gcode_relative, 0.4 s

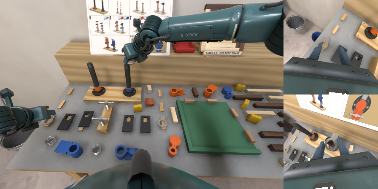R 607 51 229, 55 39 -74, 57 -82 -1, 41. L 406 404 90, 63 23 -74, 34 -94 0, 54. Base. Head 0 44. Camera 111 0 489, 72 0 -69, 0 -100 0

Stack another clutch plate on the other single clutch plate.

T1 G91 G1 X1.4 Y2.3 Z0.6 A0.0 B0.0 C0.0 S32.7
T2 G91 G1 X-19.9 Y16.9 Z-3.1 A-0.2 B-0.2 C0.7 S54.2
